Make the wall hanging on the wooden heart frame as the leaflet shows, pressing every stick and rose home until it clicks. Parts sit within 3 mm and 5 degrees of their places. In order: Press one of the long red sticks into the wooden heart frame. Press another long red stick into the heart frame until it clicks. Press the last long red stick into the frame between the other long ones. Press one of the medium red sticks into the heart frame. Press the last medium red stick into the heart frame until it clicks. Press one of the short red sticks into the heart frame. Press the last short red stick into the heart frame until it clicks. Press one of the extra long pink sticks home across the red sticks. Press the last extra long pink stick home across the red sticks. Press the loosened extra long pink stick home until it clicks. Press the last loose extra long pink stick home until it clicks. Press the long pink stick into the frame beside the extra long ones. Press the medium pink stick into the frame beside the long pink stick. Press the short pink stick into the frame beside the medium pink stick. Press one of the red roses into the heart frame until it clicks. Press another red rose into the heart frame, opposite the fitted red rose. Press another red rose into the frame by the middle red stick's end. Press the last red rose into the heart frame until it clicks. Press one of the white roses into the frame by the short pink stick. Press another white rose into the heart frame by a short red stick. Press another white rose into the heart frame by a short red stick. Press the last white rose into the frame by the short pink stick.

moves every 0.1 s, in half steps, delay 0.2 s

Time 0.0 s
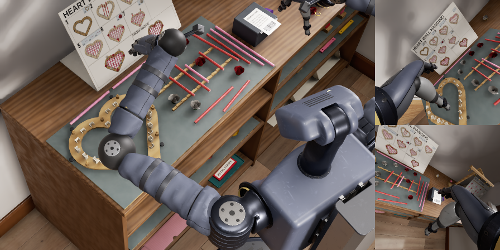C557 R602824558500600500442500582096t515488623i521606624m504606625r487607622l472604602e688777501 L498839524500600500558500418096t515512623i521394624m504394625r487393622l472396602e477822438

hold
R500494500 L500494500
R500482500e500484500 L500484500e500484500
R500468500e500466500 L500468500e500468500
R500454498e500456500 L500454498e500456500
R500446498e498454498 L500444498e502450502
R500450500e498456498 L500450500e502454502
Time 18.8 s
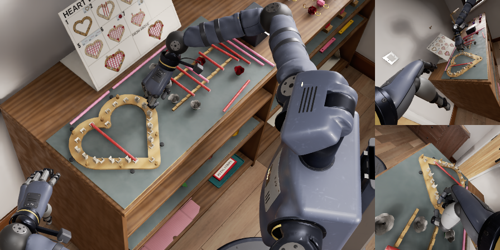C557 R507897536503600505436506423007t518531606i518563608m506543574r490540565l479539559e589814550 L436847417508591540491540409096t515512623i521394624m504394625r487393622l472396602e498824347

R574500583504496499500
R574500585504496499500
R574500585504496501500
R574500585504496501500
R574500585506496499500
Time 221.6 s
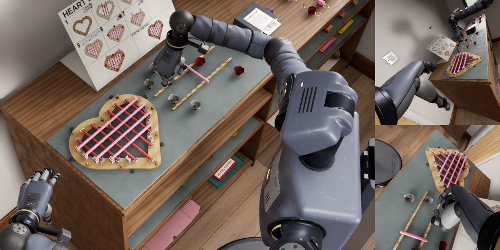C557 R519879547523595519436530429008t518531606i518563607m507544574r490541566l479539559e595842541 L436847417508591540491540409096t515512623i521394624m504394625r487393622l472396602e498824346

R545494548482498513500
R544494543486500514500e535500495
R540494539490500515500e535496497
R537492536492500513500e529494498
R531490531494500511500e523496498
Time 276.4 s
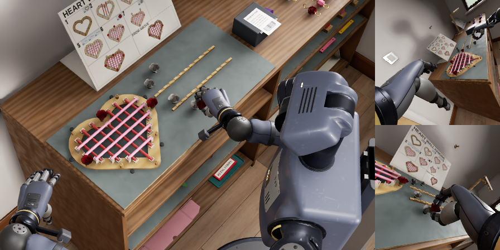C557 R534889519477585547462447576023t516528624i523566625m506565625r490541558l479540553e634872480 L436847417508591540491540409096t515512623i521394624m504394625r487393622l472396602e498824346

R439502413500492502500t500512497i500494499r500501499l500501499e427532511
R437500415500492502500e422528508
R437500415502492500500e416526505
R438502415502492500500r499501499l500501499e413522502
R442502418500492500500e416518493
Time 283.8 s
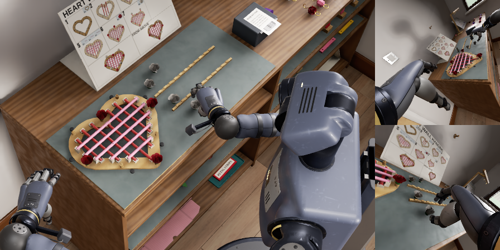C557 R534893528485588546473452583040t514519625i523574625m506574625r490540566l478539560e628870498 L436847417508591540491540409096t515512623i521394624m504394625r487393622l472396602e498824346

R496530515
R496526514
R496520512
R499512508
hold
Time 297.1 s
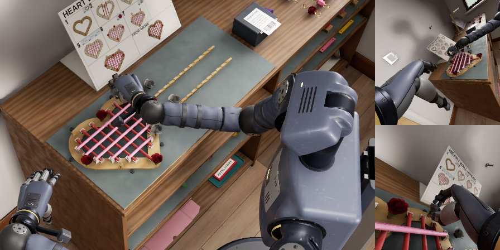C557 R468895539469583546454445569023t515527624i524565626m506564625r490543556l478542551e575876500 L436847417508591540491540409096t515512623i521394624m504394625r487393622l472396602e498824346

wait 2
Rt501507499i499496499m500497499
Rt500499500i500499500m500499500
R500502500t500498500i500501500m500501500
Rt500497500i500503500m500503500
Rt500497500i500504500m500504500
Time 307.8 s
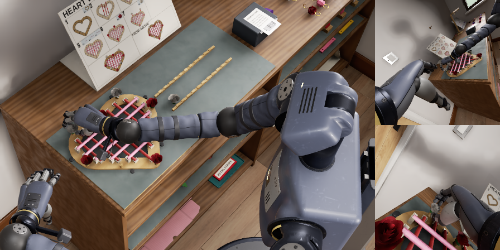C557 R436896502451583525425445537028t514526624i523569626m506568626r490543556l479541551e557871495 L436847417508591540491540409096t515512623i521394624m504394625r487393622l472396602e498824346

Rr500498502l500499502
Rr500499504l500499503
R500498500t501500500r500498507l501497504
R502496498l501499505
R509488497495500491500r500500504l500499504
R515484494491500480500r500500502
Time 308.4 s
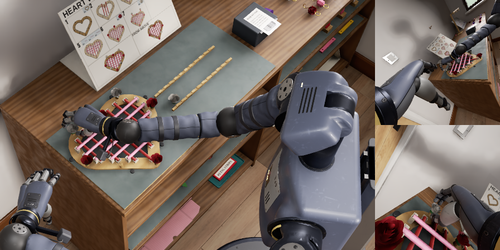C557 R436895502451583525425445537032t515524624i524571626m506570626r490541562l479539556e558871495 L436847417508591540491540409096t515512623i521394624m504394625r487393622l472396602e498824346

R518480491488500476500r500500502l500500502
R520486489487500478500
R513496492492500487500r500500502
R507506497r500499501l500500501
R502512498500500498500r500499501
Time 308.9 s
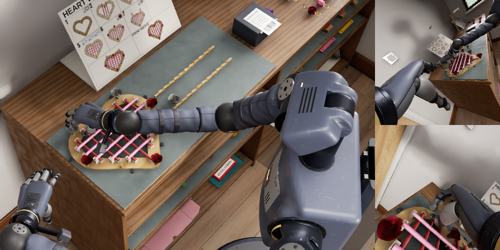C557 R441893500466592517418462542032t515524624i524571626m506570626r490541565l479539559e556869498 L436847417508591540491540409096t515512623i521394624m504394625r487393622l472396602e498824346

R502518500
R500524500
R500528500m500498500
R500530500
R500532500
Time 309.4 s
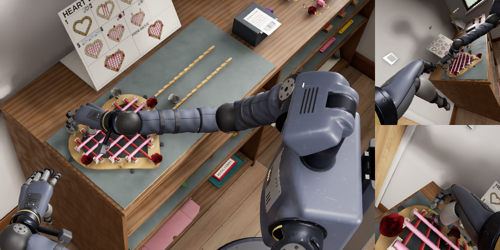C557 R441893500465592518418460541033t515524624i524571626m506572625r490540566l478539560e556869498 L437846417508591540491540409096t515512623i521394624m504394625r487393622l472396602e498824346

Ri500499499m501497501
Rm501496501
Rm501496502
hold
R500526498t500496500i500504500m500501502
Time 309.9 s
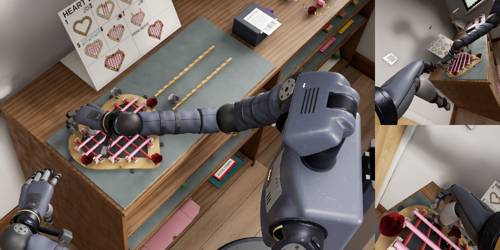C557 R441894500464591519418460541032t515524624i524570625m506572624r490540566l478539560e556870498 L437846417508591540491540409096t515512623i521394624m504394625r487393622l472396602e498824346

R500516498m500502502
R502500500t500496500m500502502
R506484503
R511472508498504498500m500501501
R528470513500516500500e508500503
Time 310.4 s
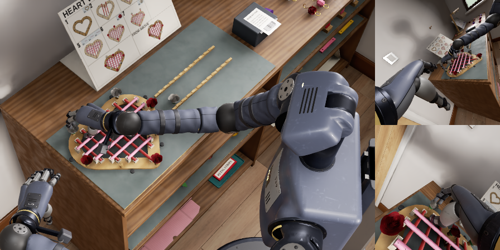C557 R441893500466592518418462541039t515520624i524574625m506573626r490540566l478539560e556870498 L436847417508591540491540409096t515512623i521394624m504394625r487393622l472396602e498824346

R544480517502528500500m500501499e515510492
R549490520504536501500e517516482
R549496522504538501500
R551500522502538500500
R553500523502540500500
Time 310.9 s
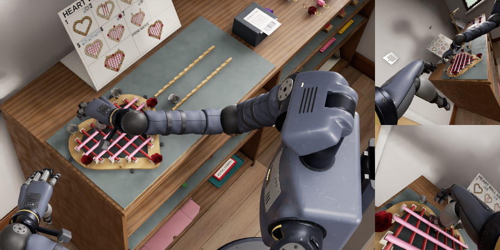C557 R452888505471592527430461560040t515519624i524574625m506575625r490540566l478539560e560872496 L436847417508591540491540409096t515512623i521394624m504394625r487393622l472396602e498824346

R553500523504540501500
R551500522504538501500
R551500524504538501500
R551500524504540501500
R551500524504540501500
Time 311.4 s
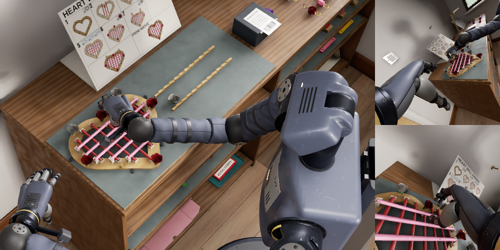C557 R466888511482591537455459579040t515519624i524574625m506575625r490540566l478539560e563876490 L436847417508591540491540409096t515512623i521394624m504394625r487393622l472396602e498824346

R551502522504540499500e500502490
R551500524504538499500
R551500524504538501500
R551502524502538500500
R549500524502538500500
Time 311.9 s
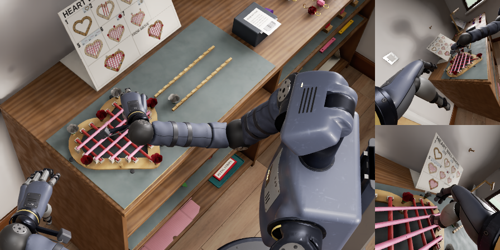C557 R481887518496590544486456589040t515519624i524574625m506575625r490540566l478539560e564877487 L436847417508591540491540409096t515512623i521394624m504394625r487393622l472396602e498824346

R551498524502540500500
R551500524504540501500
R551500526504538499500
R551500526502538498500e495502481
R549500526502538500500e492504460
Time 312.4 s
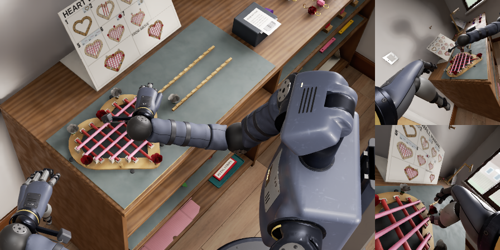C557 R494888524509589545515454587040t515519624i524574625m506575625r490540566l478539560e563877485 L436847417508591540491540409096t515512623i521394624m504394625r487393622l472396602e498824346

R551504524504538501500e493504452
R550510528504534499500e497504467
R548516530502526498500e504504485
R536520526502516500500e513506496
R523518518
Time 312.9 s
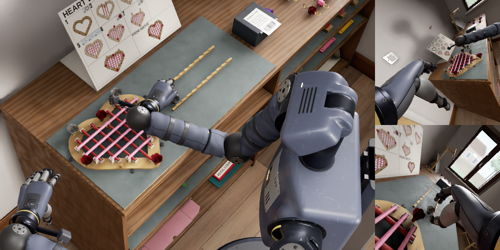C557 R509889532525588541544452576040t515519624i524574625m506575625r490540566l478539560e563878476 L436847417508591540491540409096t515512623i521394624m504394625r487393622l472396602e498824346

R513510508
hold
R500500500
hold
hold
R500500500
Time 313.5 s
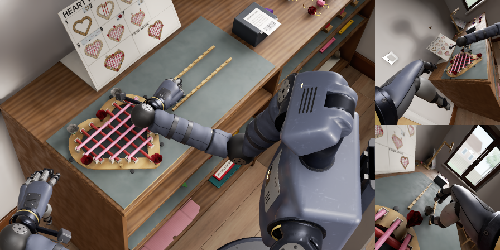C557 R512892534526588541546452574040t515519624i524574625m506575625r490540566l478539560e565879477 L436847417508591540491540409096t515512623i521394624m504394625r487393622l472396602e498824346

R500502500
R503512505
R507522509
R508528513
R508530513
R508526511
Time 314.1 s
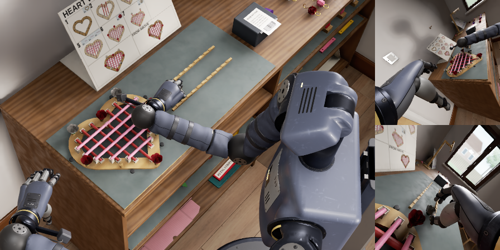C557 R513896536526588541546452574040t515519624i524574625m506575625r490540566l478539560e566879477 L436847417508591540491540409096t515512623i521394624m504394625r487393622l472396602e498824346

R507520509
hold
R502508502
hold
Rt500497501
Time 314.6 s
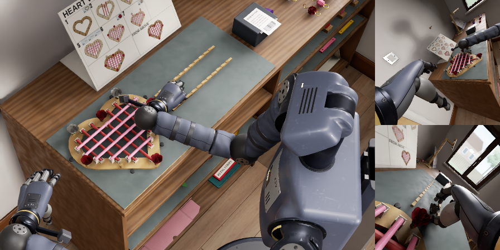C557 R514900538525588541547452574038t515521624i524574625m506575625r490540566l478539560e568880477 L436847416508591540491540409096t515512623i521394624m504394625r487393622l472396602e498824346

Rt500502501i500497500m500496500
Rt500503501i500496500m500495500
R504508503t500503500i500496500m500495500
Rt500504500i500496500m500495500
R502504502t500503500i500496500m500495500
R502490500i500496500m500495500
R500472500t500497500i500496500m500500499
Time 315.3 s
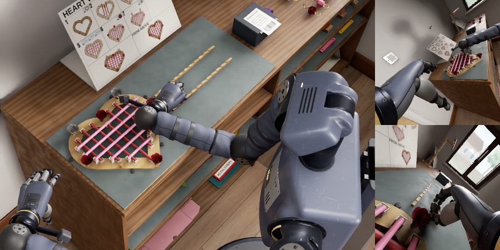C557 R514900538525588541547452574028t515526624i524570625m506569625r490540566l478539560e568880477 L436847417508591540491540409096t515512623i521394624m504394625r487393622l472396602e498824346

R495452491500498500500i500496500m500501499
R489440480500494500500i500496500
R478448462502482498500i500495500
R468464444502472498500t500504500i500499500m500499500
R464482434502466500500t501510498i499498499m500496499r500500498l501500498
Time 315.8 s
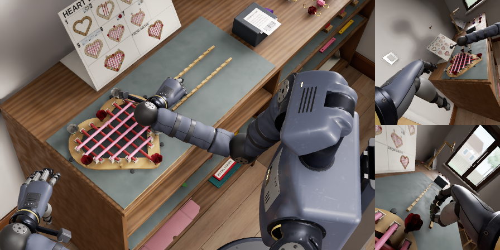C557 R513890535524588542544452576027t515524624i524564625m506568625r490540566l478539560e567879477 L436847417508591540491540409096t515512623i521394624m504394625r487393622l472396602e498824346

R462494431504464501500t501511498r500500497e523508481
R462502431504462501500i499496498m500497499l501501497
R462502433502462500500t501508498i499494498m500497499r500500497
R462502431502464500500t501506498r500500497l501500497
R462500431502464500500t501506499i499495499r500500497l500500498
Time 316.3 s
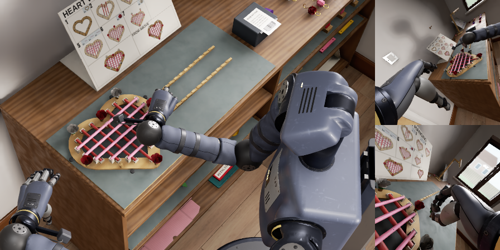C557 R502887518509586550517449584023t515527624i524565625m506566625r490540563l479540557e572881471 L436847417508591540491540409096t515512623i521394624m504394625r487393622l472396602e498824346

R462500431502464500500r500500497l500500498
R462500433504464501500r500500497l500500498
R462500433504462501500t501508499i500494499l500501498e510502500
R462502431502462500500
R462502433502464500500t501509498m500497499r499501498l500501498
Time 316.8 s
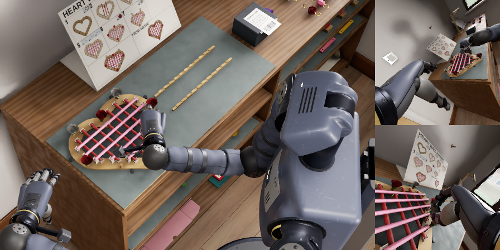C557 R491886500492585553488447584023t515527624i523564625m507566624r491540559l479540554e575882468 L436847417508591540491540409096t515512623i521394624m504394625r487393622l472396602e498824346

R462502433502464500500
R462502435502464500500e492498523
R463504437502466500500i498494498r500502499l500501499e487496532
R468510446502474500500e486496514
R473518453500484500500t501510498i498493498m499496499e487498494
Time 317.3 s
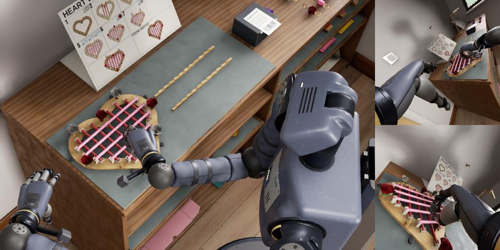C557 R480887481475583549461445574023t515527624i524564626m507566624r490541557l478541551e574882470 L436847417508591540491540409096t515512623i521394624m504394625r487393622l472396602e498824346

R482522471t501509498i499494498m499497499e490498498
R493520491t501508498r500501500e494498509
R500514502e497498518
Re495498517
hold
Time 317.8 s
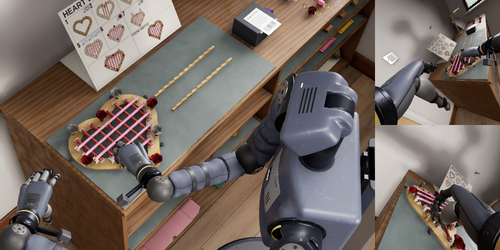C557 R475892473470583547454444569023t515527624i524564625m506565624r490543556l478542551e571881472 L436847417508591540491540409096t515512623i521394624m504394625r487393622l472396602e498824346

hold
hold
R500504500
R500508500
R502510500
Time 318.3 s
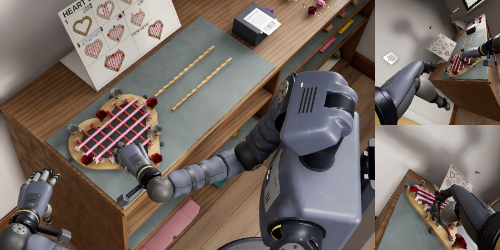C557 R475892473470583547454445569023t515527624i524564625m506565624r490543556l478542551e571881473 L436847417508591540491540409096t515512623i521394624m504394625r487393622l472396602e498824346

R502512500
R500512500
R500510500
R500506500
hold
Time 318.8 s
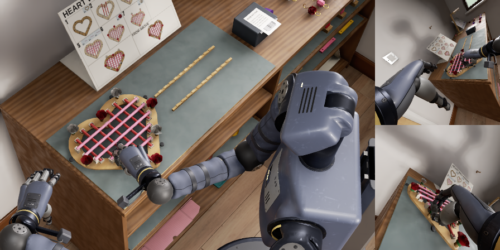C557 R475895473470583547454445569023t515527624i524564625m506565624r490543556l478542551e571881473 L436847417508591540491540409096t515512623i521394624m504394625r487393622l472396602e498824346

Rt500510498
Rt500511497i499493498
Rt501512497i499492498m501496499
hold
Rt501509498i499494498m500497499
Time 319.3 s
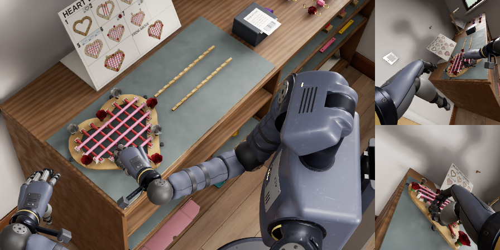C557 R475895473470583547454444569023t514527624i524564625m506566624r490543556l478542551e571881472 L436847417508591540491540409096t515512623i521394624m504394625r487393622l472396602e498824346

Rt500503500i500498500m499499500
Rt500499500i500501500m499501500
Rt500498500i500502500m500502500
Rt500497500i500503500m500503500
hold
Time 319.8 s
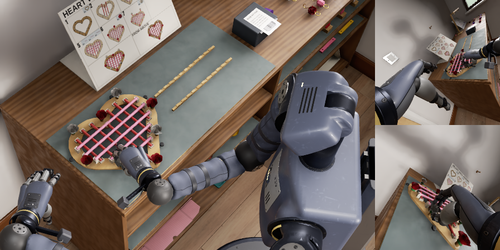C557 R475895473470583547454444569024t514527624i524565626m506566625r490543556l478542551e571881472 L436847417508591540491540409096t515512623i521394624m504394625r487393622l472396602e498824346

hold
Ri500502500r500498503l500499503
Ri500502500r500497504
R500498500m501501501r500498506l501498506
R502496498t501500500l500499504
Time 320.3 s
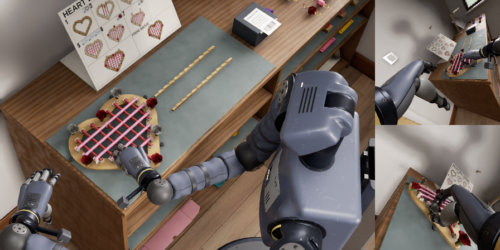C557 R475896473470583547454445569030t514524624i524569626m506569625r490541559l478541553e571881472 L436847417508591540491540409096t515512623i521394624m504394625r487393622l472396602e498824346

R505490493491498494500r500500503l500500503
R508484485481498489500r500500502l500500502
R511482481478500484500r500500502
R513484480480500485500r500500502
R508496487487500492500r500500502l500500501
